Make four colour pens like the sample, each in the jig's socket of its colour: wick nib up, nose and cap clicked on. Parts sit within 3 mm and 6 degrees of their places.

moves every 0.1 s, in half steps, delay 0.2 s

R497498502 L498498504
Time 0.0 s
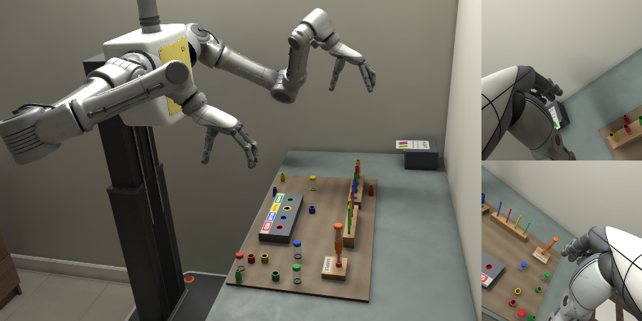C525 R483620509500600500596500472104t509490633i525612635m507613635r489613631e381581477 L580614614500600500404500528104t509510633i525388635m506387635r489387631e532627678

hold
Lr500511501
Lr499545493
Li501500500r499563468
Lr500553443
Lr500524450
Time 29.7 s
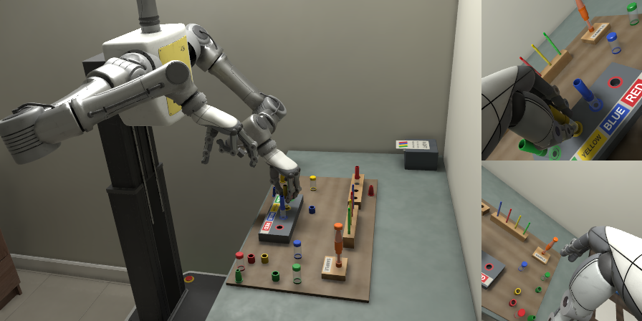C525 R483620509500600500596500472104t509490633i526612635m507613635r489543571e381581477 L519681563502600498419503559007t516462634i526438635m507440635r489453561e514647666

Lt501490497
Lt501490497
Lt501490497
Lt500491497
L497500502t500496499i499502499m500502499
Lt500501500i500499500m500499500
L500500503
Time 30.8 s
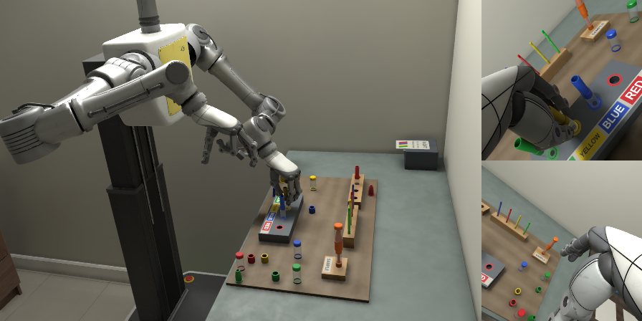C525 R483620509500600500596500472104t509490633i526612635m507613635r489543571e381581477 L519683563502600498419503559010t516464634i526436636m507438636r489453561e513647666

L498472501t499508500i500492500m500489500r500502505
L497448502t498510500i500490500m500488500r500503507e518482487
L498428504t498511500i499490500m500489500r500502507e523474481
L506430505500498500500t498510500i499490500m500490500r500501505e520476483
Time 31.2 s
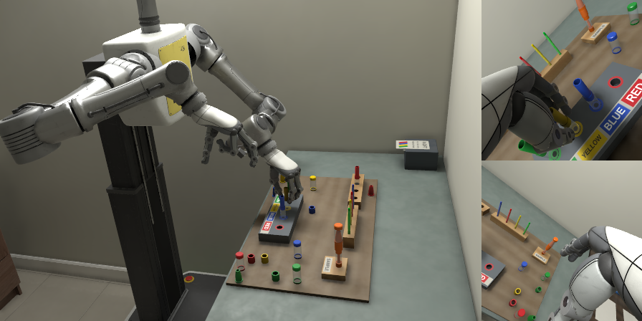C525 R483620509500600500596500472104t509490633i526612635m507613635r489543571e381581477 L519679563502600498419503559025t515470634i526429636m507429636r489455564e515646665

L513448508501494502500t499506500r500500503e513482488
L537468520501486502500t500502500r500500502e513488501
L563482536500476500500e512492516
L582492544500468500500e511492522
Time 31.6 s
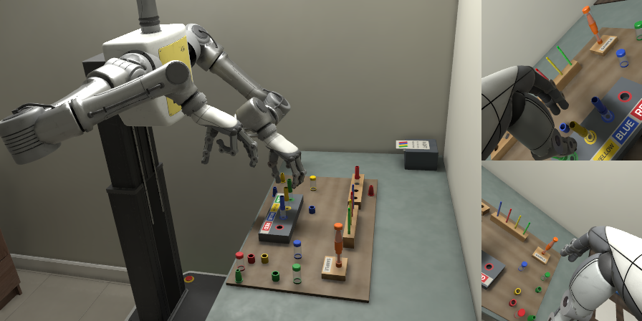C525 R483620509500600500596500472104t509490633i526612635m507613635r489543571e381581477 L522666564501600498417502556047t513481634i525418636m507418636r489457570e519642664

L586498546501466502500
L585500545500464500500
L581502543502464499500
L581504543502464499500
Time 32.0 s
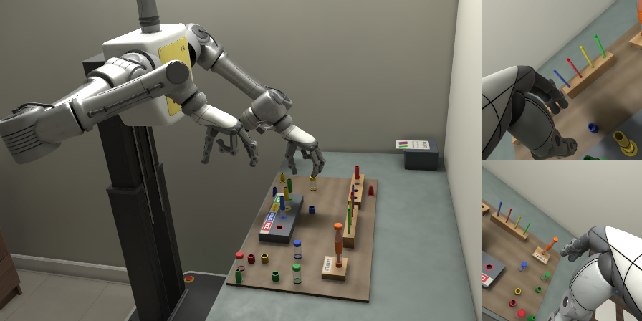C525 R483620509500600500596500472104t509490633i526612635m507613635r489543571e381581477 L540665574501600499406501535047t513481634i525418636m507418636r489457571e520641669

L582504541500464500500e512490506
L583506543500464500500e514486505
L585506545502466499500
L585508545502466499500
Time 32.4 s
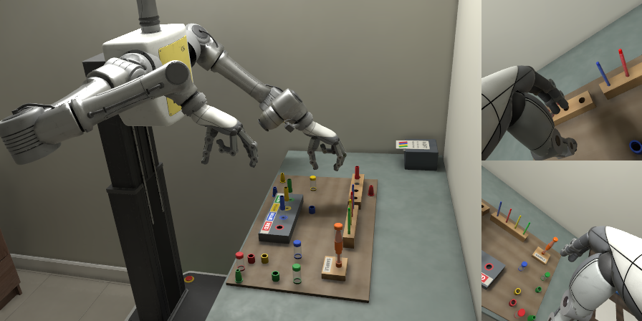C525 R483620509500600500596500472104t509490633i526612635m507613635r489543571e381581477 L558666582500600499400500508047t513481634i525418636m507418636r489457571e522639671

L582510544500468500500
L566508536500474500500
L542504524500484497500
L521502512500492497500
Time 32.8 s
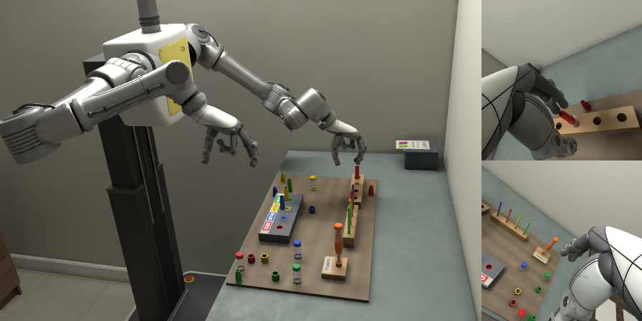C525 R483620509500600500596500472104t509490633i526612635m507613635r489543571e381581477 L576668592499600500401499483047t513481634i525418636m507418636r489457571e524637670

L506500505
hold
hold
L497512502t501496500i500503500m500503500
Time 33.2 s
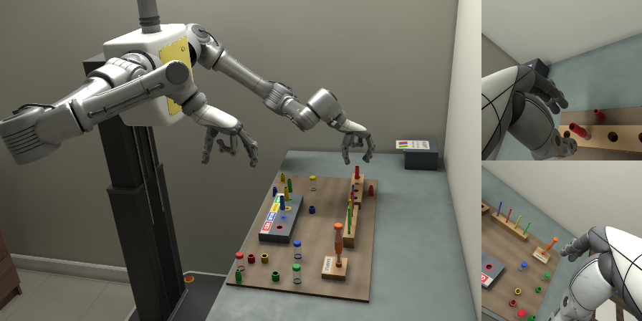C525 R483620509500600500596500472104t509490633i526612635m507613635r489543571e381581477 L581669594500600500403500478047t513481634i525418636m507418636r489457571e525636670

L497528502t501493500i500505500m500506500
L498542501i500505500e493508500
L500548503t501495500i500505500m500506500
L498548504t501496500i500506500m500506500
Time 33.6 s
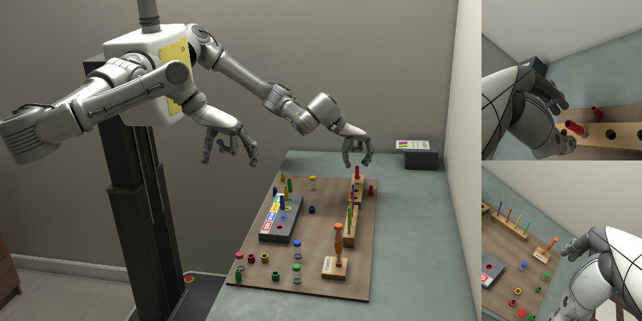C525 R483620509500600500596500472104t509490633i526612635m507613635r489543571e381581477 L581675594500600500402500478036t514475634i525422636m507423636r489457571e523638670

L497544502t501496500i500506500m500506500
L498532501t501496500i500506500m500506500
L500518503t501496500i500506500m500506500
L498508504t501496500i500506500m500506500
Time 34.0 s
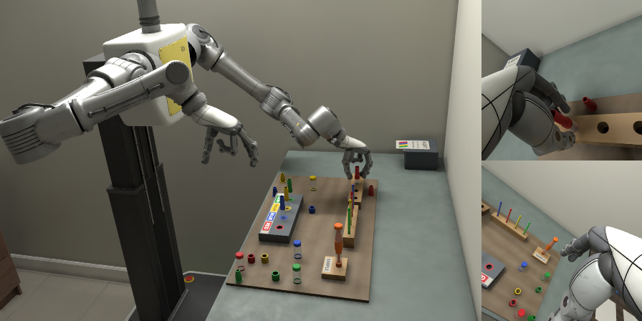C525 R483620509500600500596500472104t509490633i526612635m507613635r489543571e381581477 L581685594500600500402500478024t515470634i525429636m507430636r489457571e521641670

L498502504t501496500i500506500m500506500
Lt501495500i500506500m500506500
L500498503t501495500i500506500m500506500
Lt501495500i500506499m500506499
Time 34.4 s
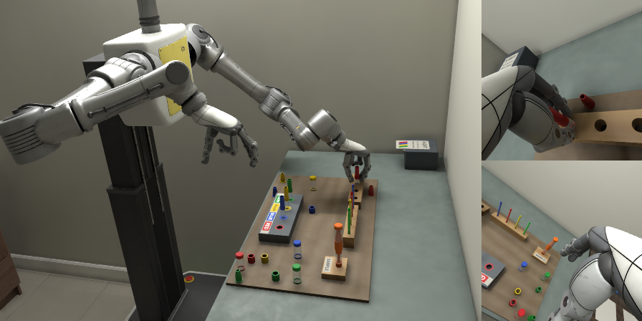C525 R483620509500600500596500472104t509490633i526612635m507613635r489543571e381581477 L581686594500600500402500478012t516465634i525437636m507437636r489457571e520641670

Lt500497499i500502499m499502499
Lt501492497i499503498m499503497r500500498
Lt501488496i499505498m499504497r500500497
Lt501489497r500500497
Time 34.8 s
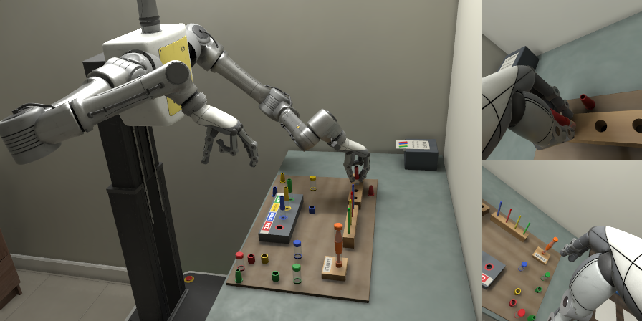C525 R483620509500600500596500472104t509490633i526612635m507613635r489543571e381581477 L581686594500600500402500478009t516464634i526438636m507440636r489457571e520641670

Lt501491497i499506498r500500497
Lt500491498r500500497
Lt500491498r500500497
Lt500491498r500500497
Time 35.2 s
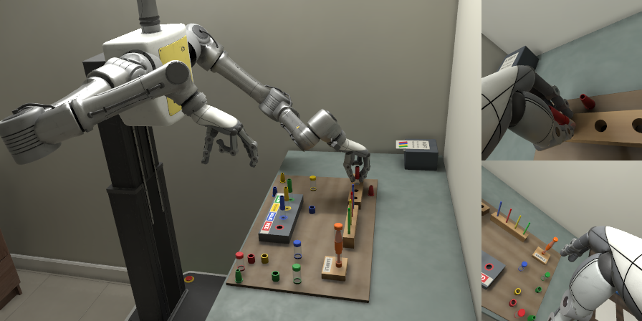C525 R483620509500600500596500472104t509490633i526612635m507613635r489543571e381581477 L581686594500600500402500478007t516463634i526439636m506440635r489457567e520641670

Lt500491497r500499497
L500496503t500491497r500499497
L500484503t500491497m500504499
L498468501t500491497i498506498r500499498
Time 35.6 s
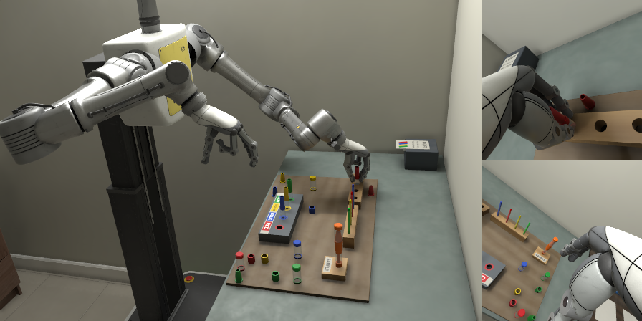C525 R483620509500600500596500472104t509490633i526612635m507613635r489543571e381581477 L581686594500600500402500478007t516463634i526439636m506440635r489456563e520641670

L497454502500502500500t500491497
L492444499500504500500t500491497r500499499e518480501
L474434482500512500500t500491497r500498499
L454430464500520500500t500491497
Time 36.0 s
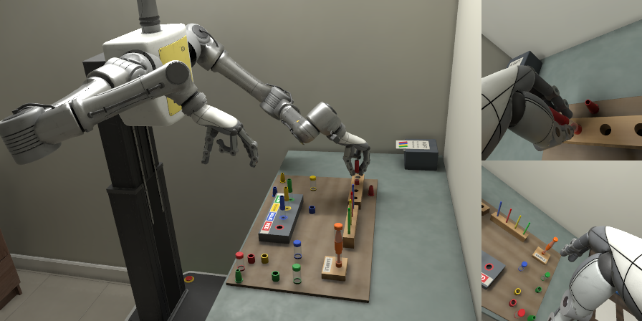C525 R483620509500600500596500472104t509490633i526612635m507613635r489543571e381581477 L580677594500600500402500479007t516463634i525438636m506441635r489455561e523639671

L436440450500524500500t500491498
L422454441500526500500t500491498
L417468437500526500500t500491498e496494464
L416476435500526500500t500490497e497490462
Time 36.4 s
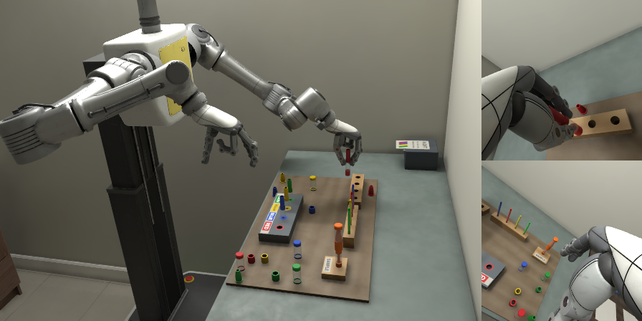C525 R483620509500600500596500472104t509490633i526612635m507613635r489543571e381581477 L567664583501600500400501496007t516463634i525439636m506441635r489453560e524637667

L416484435500528500500t500490497e512474466
L414490434498530501500t499490497e529452469
L414494434498530501500t499491497e534438465
L414498434498528501500t499491497e527436456
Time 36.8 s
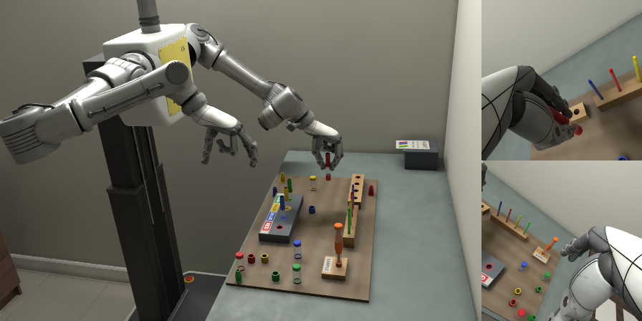C525 R483620509500600500596500472104t509490633i526612635m507613635r489543571e381581477 L549661568502600500402502518007t516463634i525438636m506441635r489453560e526631659

L413504435500528500500t499491497e507460448
L414510436500528500500t499491497m500503499e487488445
L414518434498528501500t499491497e475502446
L418524436498526501500t499491497e471506447
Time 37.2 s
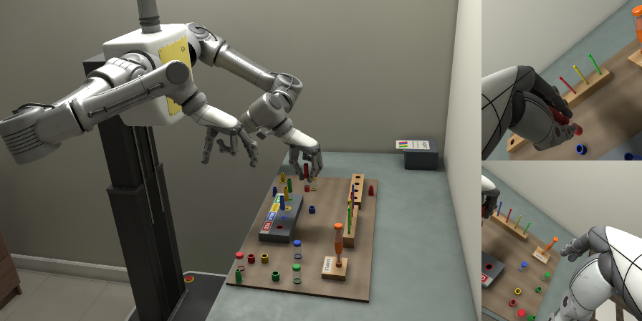C525 R483620509500600500596500472104t509490633i526612635m507613635r489543571e381581477 L530662553502600500408502538007t516463634i525438636m506441636r489453560e528623649

L424538444498524501500t499491497m500503498e467512452
L435548451498522501500t499491497i499507498e467516462
L459546471497518500500t499491498e477516479
L481538487497512500500t499491498e486514495
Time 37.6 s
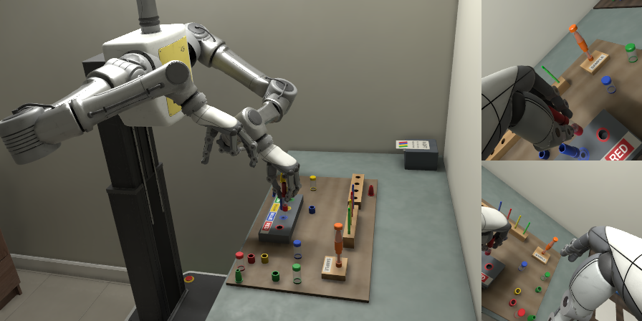C525 R483620509500600500596500472104t509490633i526612635m507613635r489543571e381580477 L514670539502600500416502555007t516463634i526438636m507440635r489453560e521625638

L494520499t499491498
Lt499490497
L500500503t499490497
Lt499490497
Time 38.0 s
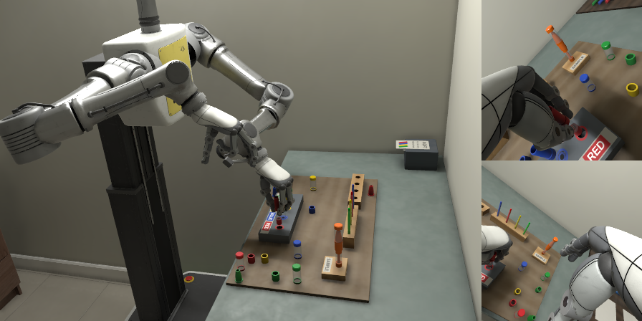C525 R483620509500600500596500472104t509490633i526612635m507613635r489543571e381580477 L511676537502600499420502559007t516463634i526439636m507441635r489453560e520627638

Lt498490497
L498502504t498490497
L498506504t498490497
L498510501t498490497
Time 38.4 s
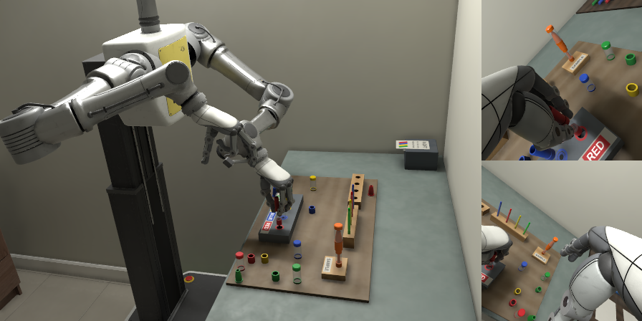C525 R483620509500600500596500472104t509490633i526612635m507613635r489543571e381581477 L511676537502600499419502559007t516463634i526439636m507441635r489453560e519627638

L498510501t498490497
L498508501t498490497
L500508503t498490497
L501510504498500501500t498490497
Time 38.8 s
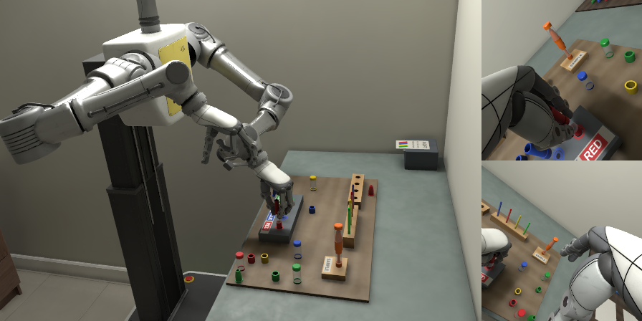C525 R483620509500600500596500472104t509490633i526612635m507613635r489543571e381580477 L511679537502600499419502559007t516463634i526439636m507441635r489453560e519628638

L501510504497500502500t498490497
L499508506497500502500t498490497
L499508506497500502500t498490497
L500510503t498490497
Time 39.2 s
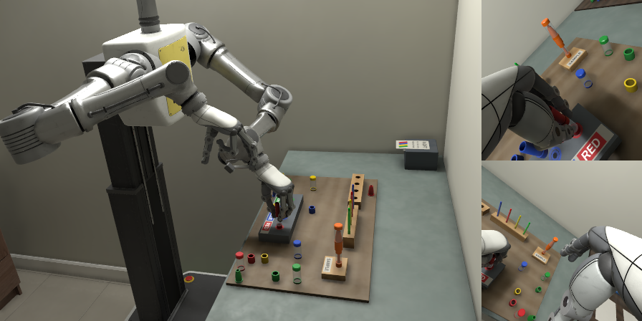C525 R483620509500600500596500472104t509490633i526612635m507613635r489543571e381580477 L511681537501600497419502559007t516463634i526439636m507441635r489453560e518630639

L500506503498500501500t498490497
Lt498490497
Lt498490497
Lt498490497
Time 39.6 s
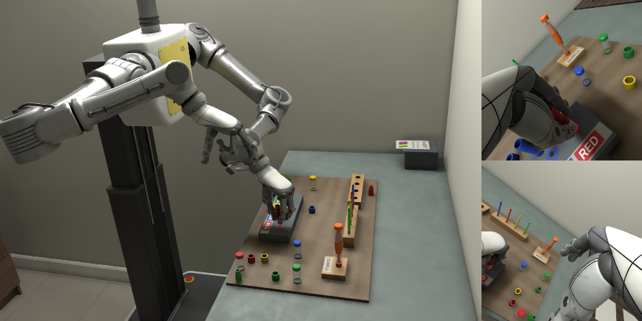C525 R483620509500600500596500472104t509490633i526612635m507613635r489543571e381580477 L511683537500600496419502559007t516463634i526439636m507441635r489453560e518631640

Lt498491497m500502499
L500500503t499496499i499503499m500501500
Lt500501500i500499500m500500499
Lm500499500
Li500499500
Lt500501500i500499500m500499500
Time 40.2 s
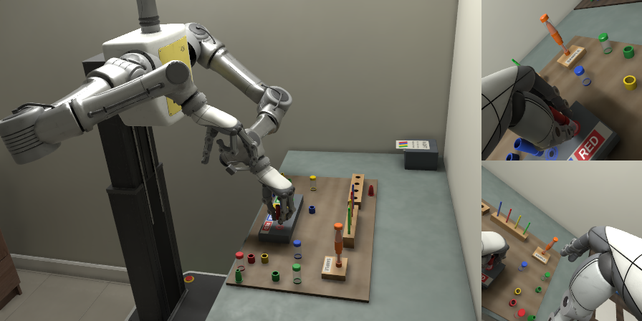C525 R483620509500600500596500472104t509490633i526612635m507613635r489543571e381580477 L511683537500600496419502559009t516464634i526438636m507440635r489453560e518631640

Lt500502500i500498500m500498500
L498486501t499505500i500493500m500493500r500501502
L498468501t499508500i500490500m500489500r500502505e510482493
L500440503t498510500i500489500m500488500r500501506e517470490
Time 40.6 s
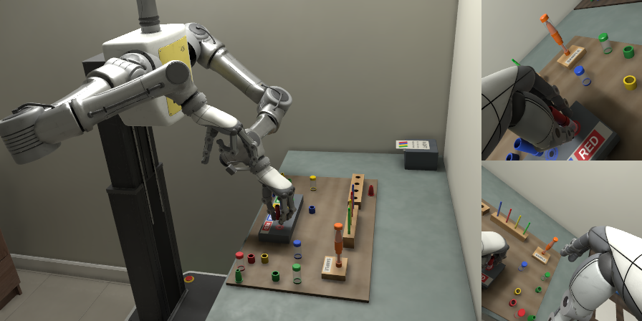C525 R483620509500600500596500472104t509490633i526612635m507613635r489543571e381580477 L511683537500600496419502559013t516466634i526436636m507438635r489453560e518631640

L501414504500502500500i500492499m500490500r500501506e522462489
L508420514502510499500r500501505
L519446526502522499500t500501500r500502504
L533474538500532500500r500501503
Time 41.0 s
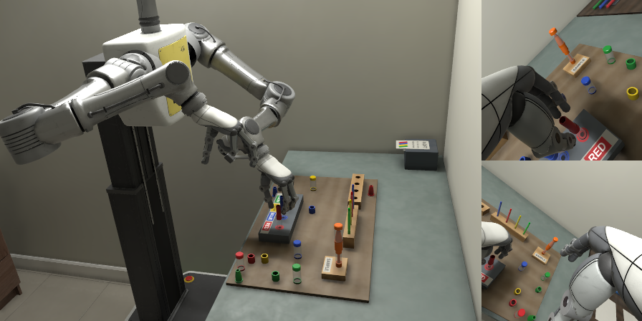C525 R483620509500600500596500472104t509490633i526612635m507613635r489543571e381581477 L512668538500600496420502560036t514476634i526424635m507424635r489455567e523623640

L543494545500538500500
L544508547503538500500
L541514547503538500500
L539520543500540500500e531472566
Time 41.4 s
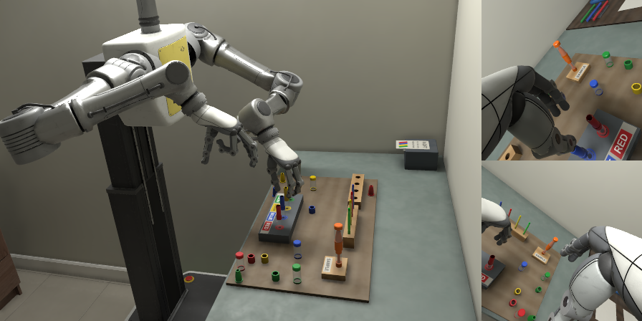C525 R483620509500600500596500472104t509490633i526612635m507613635r489543571e381581477 L520664546500600497438502578038t514477634i526423635m507422635r489456571e532618654

L538524542500540500500
L537526540500538500500
L537530540500538500500
L534534540500538500500
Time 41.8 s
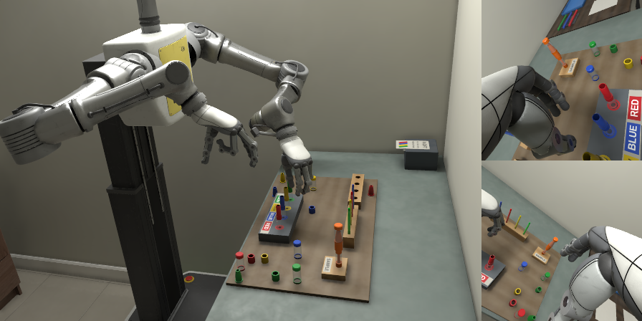C525 R483620509500600500596500472104t509490633i526612635m507613635r489543571e381581477 L528669555500600498464501593038t514477634i526423635m507422635r489456571e538613668

L533540538503538500500
L529546533503538500500
L526550528500536500500
L517544520500528500500
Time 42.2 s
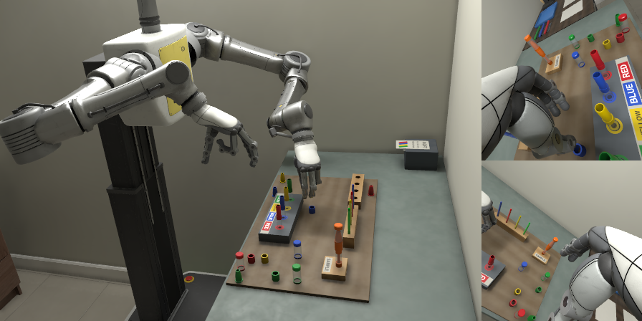C525 R483620509500600500596500472104t509490633i526612635m507613635r489543571e381581477 L536678563500600500492500600038t514477634i526423635m507422635r489456571e541606674

L508534511502520499500
L502520506
L500504503500504500500
hold
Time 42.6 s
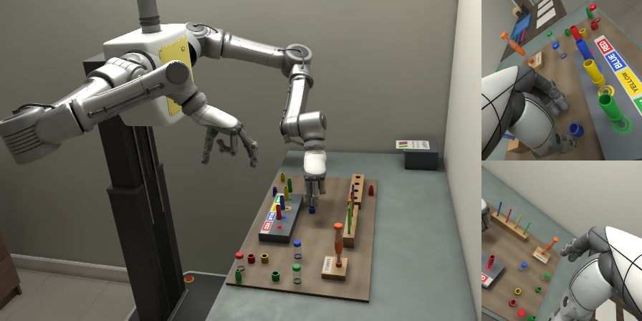C525 R483620509500600500596500472104t509490633i526612635m507613635r489543571e381581477 L539687566500600500512500599038t514477634i526423635m507422635r489456571e542602672

hold
hold
hold
L497500502
hold
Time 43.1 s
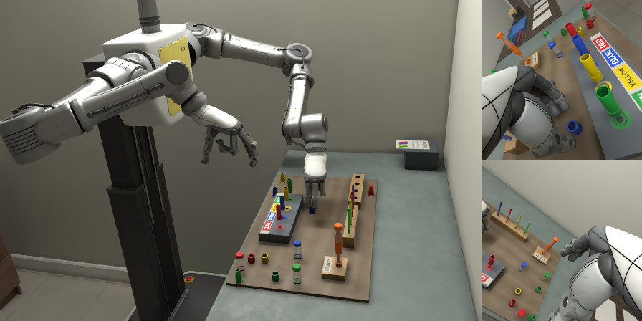C525 R483620509500600500596500472104t509490633i526612635m507613635r489543571e381581477 L539687566500600500513500599038t514477634i526423635m507422635r489456571e542602672

L497498502
hold
L497498502
hold
L497504502t501497500i500501500m500502500
L500518503t501494500i500504500m500505500
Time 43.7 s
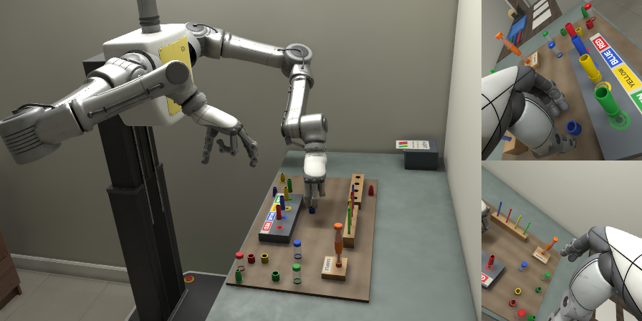C525 R483620509500600500596500472104t509490633i526612635m507613635r489543571e381581477 L539687566500600500513500599038t514477634i526423635m507422635r489456571e542602672

L500530503t501494500e495514489
L498530504t501495500i500504500m500505500e495516489
L498522504t501495500i500504500m500505500e494516492
L498510504m500505500e496508495
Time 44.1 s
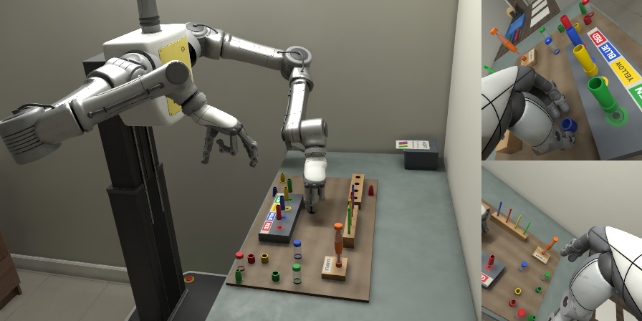C525 R483620509500600500596500472104t509490633i526612635m507613635r489543571e381581477 L539693566499600500513500599027t515470634i526427635m507428635r489456571e541605670

Lt501496500i500504500m500505500e499502496
Lt501496500i500504500m500505500
L498498501t501496500i500504500m500505500
Lt500498500i500504500m500502500
